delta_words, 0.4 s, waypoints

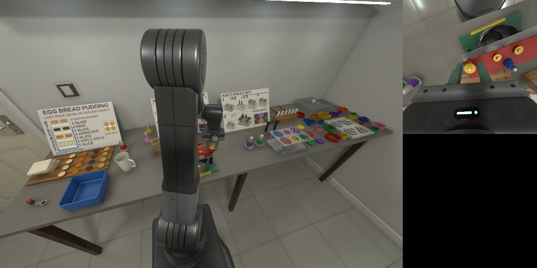R 58 538 517, 0 100 0, -100 0 -8, 36. Base. Camera 685, 0 65 76, 100 0 0

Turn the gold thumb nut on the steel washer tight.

R away 1 ccw 17 close 1 B500500500
